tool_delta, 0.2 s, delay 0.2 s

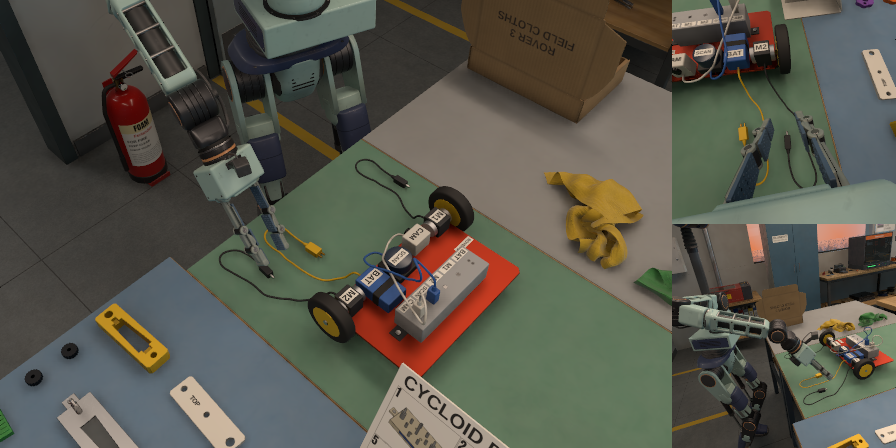R -140 935 731, 40 81 -44, -62 -12 -77, 40. Base. Camera 1029, -2 77 64, 100 2 0

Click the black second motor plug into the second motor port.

R468500520501514519500 B500500500
